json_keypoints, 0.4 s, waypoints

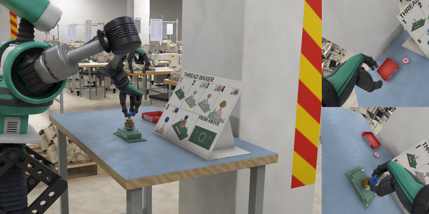R 444 -10 103, 1 -1 -100, 89 46 0, 20, tips 15 30 124, 24 66 125, 6 64 125, -10 43 56, -22 41 51. L 595 243 250, -1 0 -100, -97 25 0, 42, tips 15 -18 124, 24 -75 125, 6 -75 125, -10 -40 66, -21 -39 60. Base. Camera -177 -1518 438, 45 88 -19, 89 -45 1
{"right": {"points": [443.3, -8.6, 223.1, 426.1, -19.5, 103.2, 461.6, -1.2, 103.1], "thumb": [15.0, 30.0, 124.0], "index": [23.7, 66.0, 125.3], "middle": [5.8, 63.9, 125.3], "ring": [-10.1, 42.7, 55.9], "little": [-21.9, 41.4, 51.2]}, "left": {"points": [595.8, 243.7, 369.8, 565.3, 250.8, 249.9, 624.9, 235.4, 249.6], "thumb": [15.1, -18.4, 124.4], "index": [23.6, -75.1, 125.5], "middle": [5.9, -74.8, 125.0], "ring": [-9.6, -39.9, 66.3], "little": [-21.1, -38.8, 59.7]}, "base": [0.0, 0.0, 0.000]}

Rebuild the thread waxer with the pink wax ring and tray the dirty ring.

{"right": {"points": [442.7, -8.8, 223.2, 428.0, -23.5, 103.2, 458.3, 4.9, 103.2], "thumb": [14.9, 28.4, 124.3], "index": [23.7, 67.3, 125.6], "middle": [5.7, 65.2, 125.5], "ring": [-10.7, 42.2, 56.2], "little": [-21.2, 40.6, 52.1]}, "left": {"points": [594.1, 244.3, 370.2, 563.3, 251.3, 250.3, 624.0, 235.8, 250.2], "thumb": [15.3, -18.1, 124.3], "index": [23.7, -75.0, 125.6], "middle": [5.9, -75.0, 125.4], "ring": [-9.8, -39.7, 66.2], "little": [-20.6, -38.6, 59.3]}, "base": [-0.3, -0.1, 0.000]}
